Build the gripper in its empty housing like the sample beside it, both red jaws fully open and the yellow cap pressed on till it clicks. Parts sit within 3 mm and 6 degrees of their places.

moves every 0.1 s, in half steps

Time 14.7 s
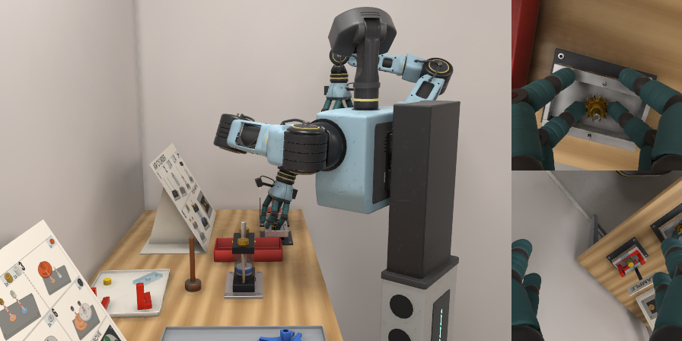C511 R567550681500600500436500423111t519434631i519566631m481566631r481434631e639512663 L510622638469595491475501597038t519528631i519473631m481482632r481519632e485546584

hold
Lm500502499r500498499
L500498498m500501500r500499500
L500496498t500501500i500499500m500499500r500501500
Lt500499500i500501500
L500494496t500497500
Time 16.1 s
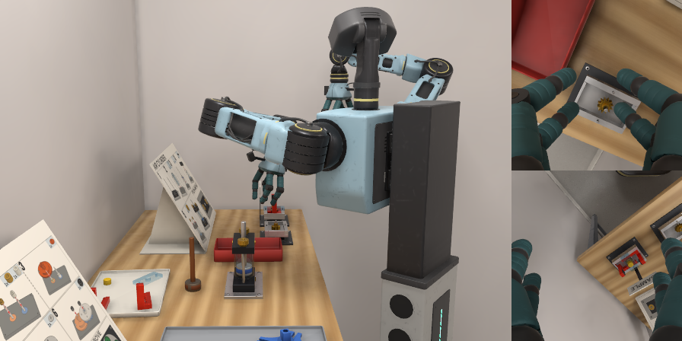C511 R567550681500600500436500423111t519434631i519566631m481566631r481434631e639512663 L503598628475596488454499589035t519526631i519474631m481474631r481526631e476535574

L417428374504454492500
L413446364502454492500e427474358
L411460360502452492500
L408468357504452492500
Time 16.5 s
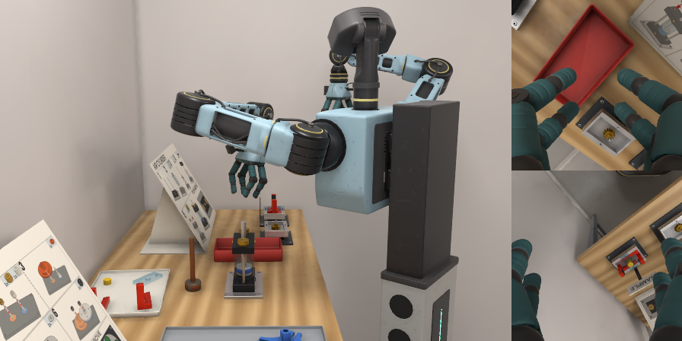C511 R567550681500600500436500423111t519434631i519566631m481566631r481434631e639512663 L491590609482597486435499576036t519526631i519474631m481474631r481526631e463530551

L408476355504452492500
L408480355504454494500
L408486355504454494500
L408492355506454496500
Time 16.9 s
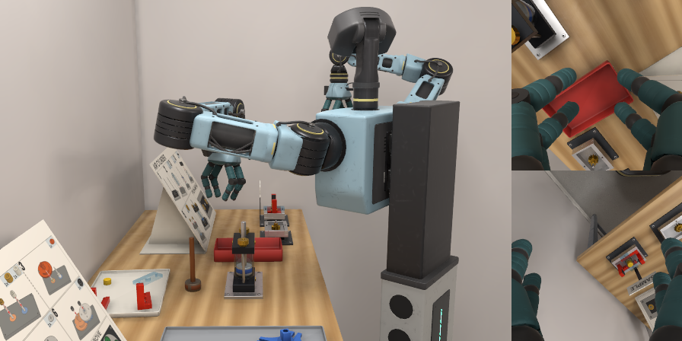C511 R567550681500600500436500423111t519434631i519566631m481566631r481434631e639512663 L474586583491599487415500553036t519526631i519474631m481474631r481526631e459533520

L408496353506452496500
L408502353506452496500
L408506355506452496500
L408512355506454498500
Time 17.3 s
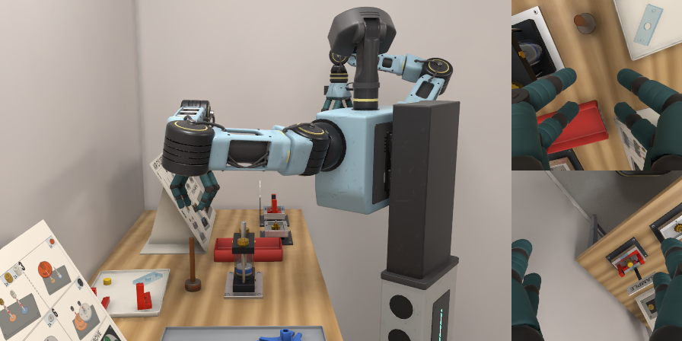C511 R567550681500600500436500423111t519434631i519566631m481566631r481434631e639512663 L459587559498600491404500529036t519526631i519474631m481474631r481526631e467541492

L408516355506454500500
L410526356506454500500
L413538360506454500500e578538428
L419556370506454500500e567536446
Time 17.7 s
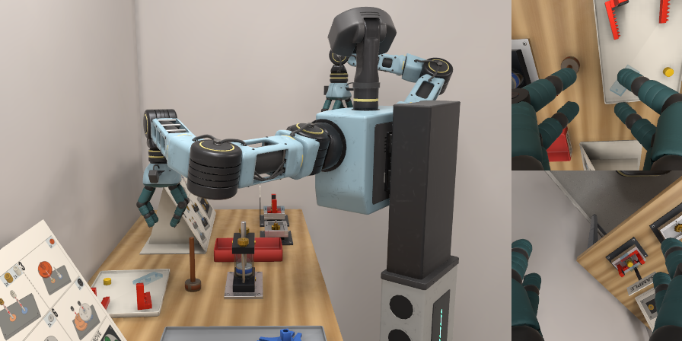C511 R567550681500600500436500423111t519434631i519566631m481566631r481434631e639512663 L446590539500600495400501506036t519526631i519474631m481474631r481526631e481549476

L428574384506456502500e556530459
L445586409506462502500e544522470
L463592434504466504500e535516478
L480584459502472504500
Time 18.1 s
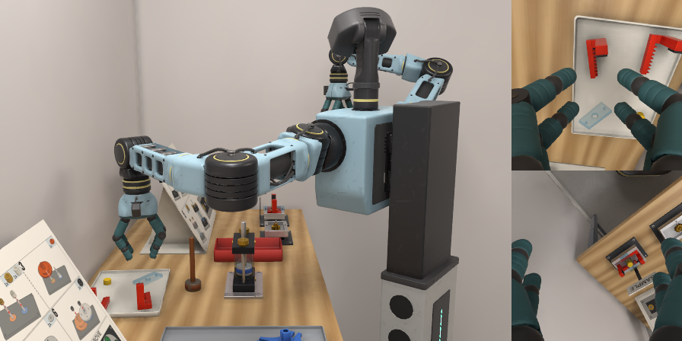C511 R566550680500600500436500423111t519434631i519566631m481566631r481434631e639512663 L435605522501600499402501481036t519526631i519474631m481474631r481526631e489553470

L491572478502478504500
L497554490
L502536496
L502518498
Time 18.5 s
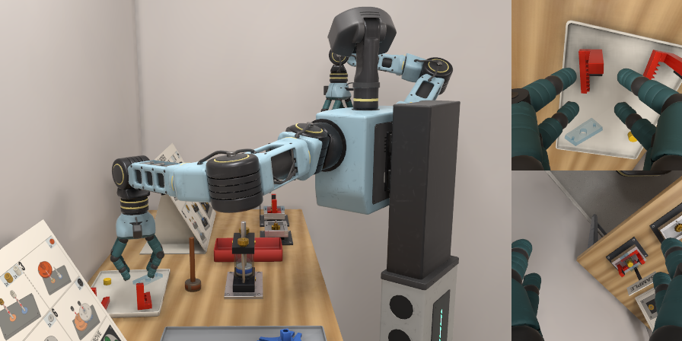C511 R566550681500600500436500423111t519434631i519566631m481566631r481434631e639512663 L434614520500600500403500474036t519526631i519474631m481474631r481526631e490553469

hold
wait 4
L504498500
L504498502
hold
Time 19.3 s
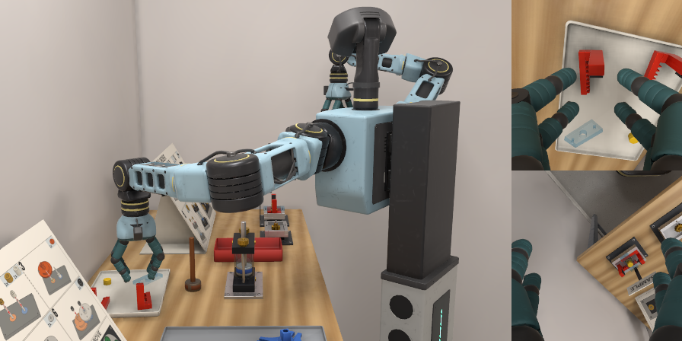C511 R566550681500600500436500423111t519434631i519566631m481566631r481434631e639512663 L434615520500600500403500474036t519526631i519474631m481474631r481526631e491553469

hold
hold
L504522500t500496500i500505500m500505500r500495500
L506542500
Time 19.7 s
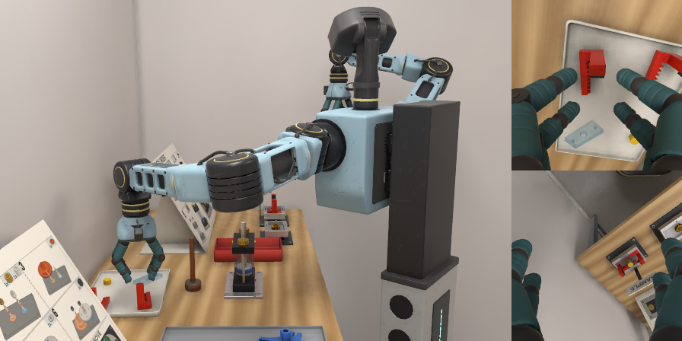C511 R567550681500600500436500423111t519434631i519566631m481566631r481434631e639512663 L434616521500600500403500474032t519524631i519476631m481476631r481524631e490553469

L504550500t500496500
L504542500t500497500i500506499m500506499r500495499
L502526500t500491498i500514495m500514495r500487496
Lt500498500i500505499m500505499r500496499
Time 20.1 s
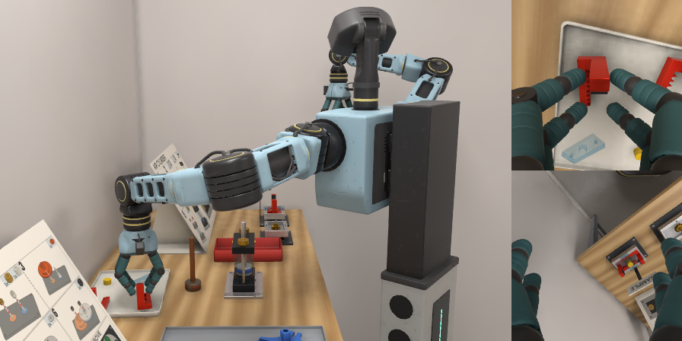C511 R566550681500600500436500423111t519434631i519566631m481566631r481434631e639512663 L434623521500600500403500474016t519517630i519485629m481486629r481515629e489553470

Lt500501501i500497501m500496501r500503501
L504500498t500504501i500492502
hold
Li500497501
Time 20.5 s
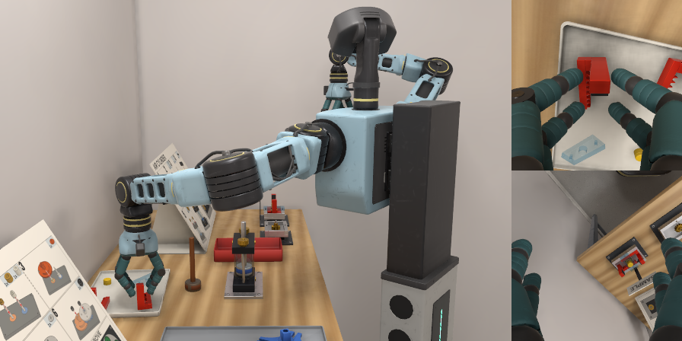C511 R567550681500600500436500423111t519434631i519566631m481566631r481434631e639512663 L434623521500600500403500474024t519520631i519480631m481480631r481520631e489553470

Lt500493500i500508500m500499500
Lt500493500i500508500
Li500509500
Lt500496500
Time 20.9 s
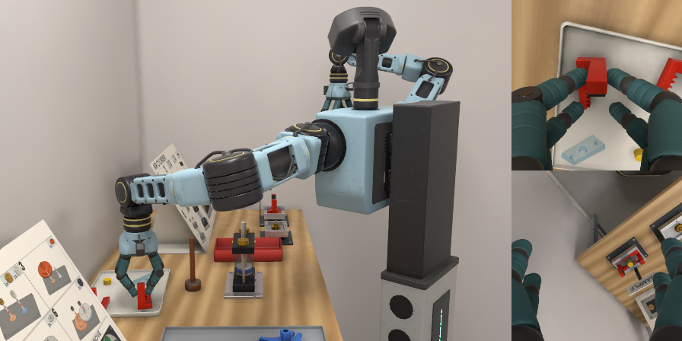C511 R566550681500600500436500423111t519434631i519566631m481566631r481434631e639512663 L434623521500600500403500474013t519515631i519486632m481479631r481521631e490553470

Lt500495500i500507500
Lt500494499i500509498
Lt500493498i500511497
Lt500492497i500513496
Lt500492496i500514494
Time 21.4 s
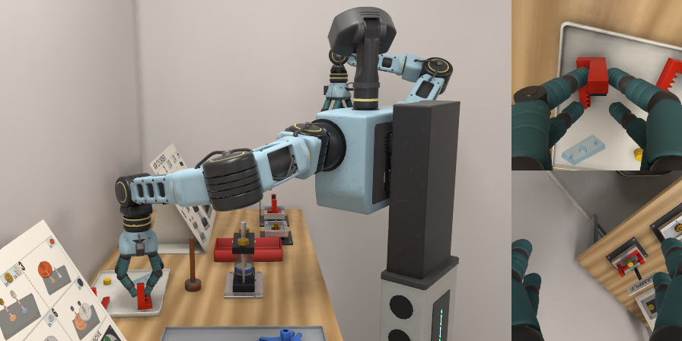C511 R567550681500600500436500423111t519434631i519566631m481566631r481434631e639512663 L434623521500600500403500474011t519515632i519487632m481479631r481521631e490553470

Lt500491494
hold
hold
hold
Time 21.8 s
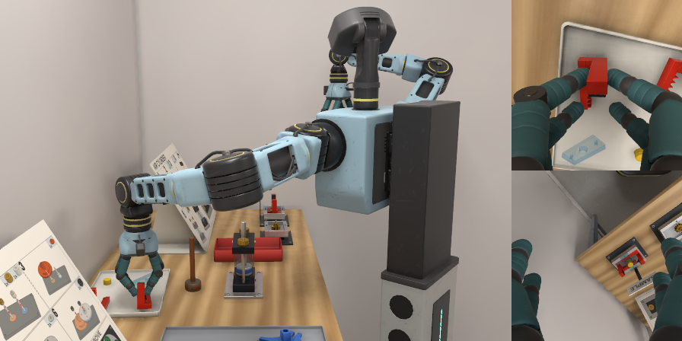C511 R567550681500600500436500423111t519434631i519566631m481566631r481434631e639512663 L435623521500600500403500474011t519515630i519488632m481479631r481521631e490553470

hold
L500474500
L500446506500502500500
L504416530e494504504
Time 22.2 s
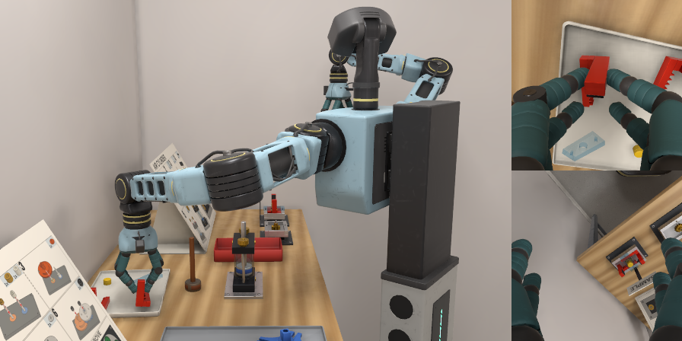C511 R566550681500600500436500423111t519434631i519566631m481566631r481434631e639512663 L434620521500600500403500474011t519514630i519487632m481479631r481521631e490553469

L507400558502506500500
L509402594502506500500
L510414622502508498500
L513432644502508498500
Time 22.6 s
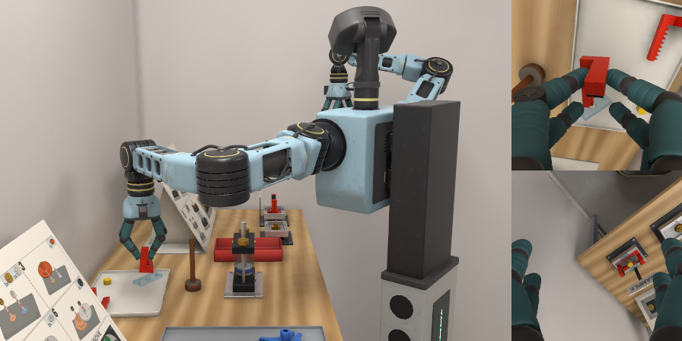C511 R567550680500600500436500423111t519434631i519566631m481566631r481434631e639512663 L435605534500600501403500477011t519514630i519487632m481479631r481521631e483551474

L518444653502508498500
L530454655502508498500
L542462654502508498500
L560470649504508498500
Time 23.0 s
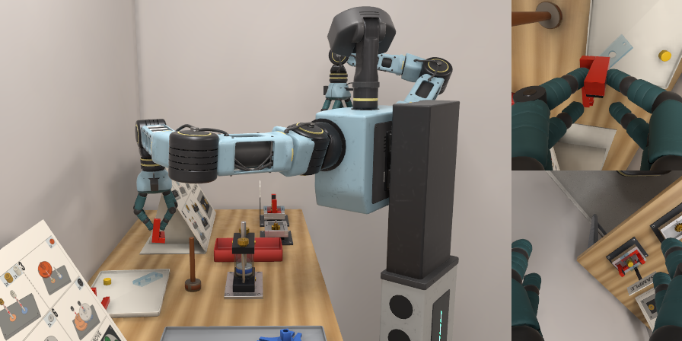C511 R566550681500600500436500423111t519434631i519566631m481566631r481434631e639512663 L439596559501600501402501482011t519514630i519487632m481479631r481521631e469544489

L574476644504508498500
L591482637504508498500e459464598
L603488629504508498500
L614494618504508498500
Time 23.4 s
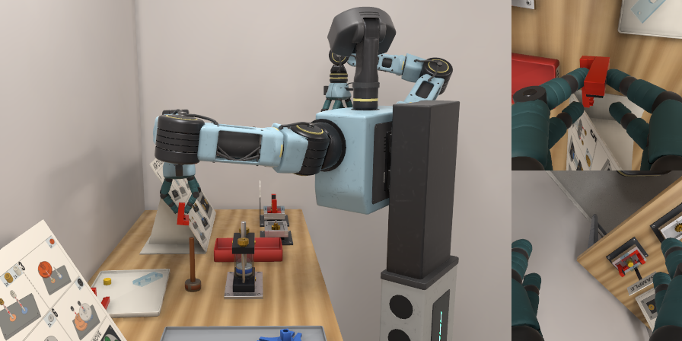C511 R567550681500600500436500423111t519434631i519566631m481566631r481434631e639512663 L452593583502600502401502486011t519514630i519487632m481479631r481521631e461538506

L624498610504508498500
L630500605504508498500
L631502601504508496500e494478616
L631502601504506496500
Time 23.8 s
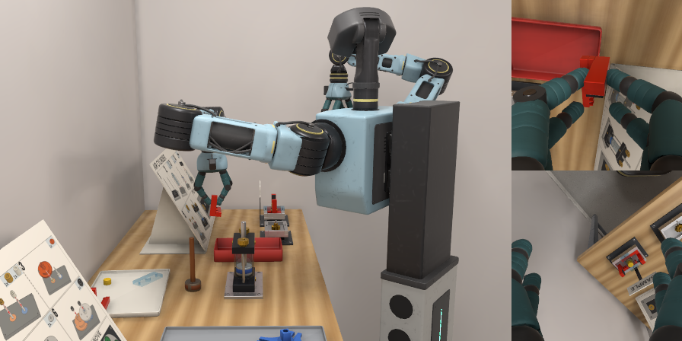C511 R567550681500600500436500423111t519434631i519566631m481566631r481434631e639512663 L472593601503600502400503491011t519514630i519487632m481479631r481521631e458534524

L631504599504506496500
L633506599504508498500
L631512597504508498500
L627522596504508496500
